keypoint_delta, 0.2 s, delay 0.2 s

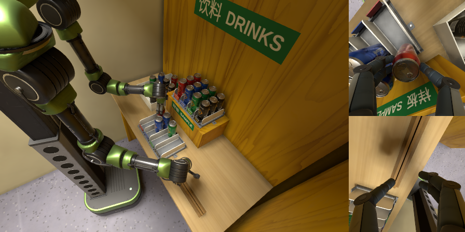R 92 880 323, 0 100 -1, -48 -1 -88, 49, tips 0 -33 145, 12 32 146, -12 33 146. L -36 869 780, -2 100 -2, 17 2 98, 49, tips 0 33 145, 12 -33 146, -12 -33 146. Base. Camera 1010, 5 77 64, 100 -6 0

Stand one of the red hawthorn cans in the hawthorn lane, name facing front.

R500500500502500504498500496t500500500i500500500m500500500 L500503499498499489502500513t500501500i500499500m500499500 B500500500
